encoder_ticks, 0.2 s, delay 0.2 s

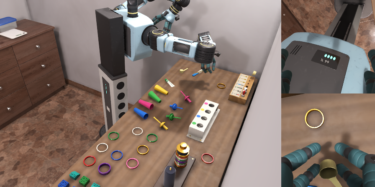R joints 96 75 -104 124 -111 87 33, 427 -341 902, 17 -25 -95, -95 -31 -8, 19, tips 19 -18 131, 19 17 131, -19 19 131, -19 -19 131. L joints 124 -11 -89 81 -24 109 9, 196 -74 1138, -49 34 -80, -6 -93 -36, 112, tips 19 66 131, 19 -66 131, -19 -66 131, -19 66 131. Torso joints 664. Base. Camera -662 -1197 1665, 44 68 -59, 84 -54 0
3137,2898,867,3458,791,3041,2429,19,19,-18,131,19,17,131,-19,19,131,-19,-19,131,3465,1926,1032,2970,1776,3285,2151,112,19,66,131,19,-66,131,-19,-66,131,-19,66,131,664,0,0,2048

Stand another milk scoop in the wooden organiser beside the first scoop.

3162,2809,826,3342,595,3076,2468,20,19,-18,131,19,18,131,-19,12,130,-19,-11,129,3464,1926,1031,2972,1775,3283,2151,112,19,66,131,19,-66,131,-19,-66,131,-19,66,131,665,0,0,2048
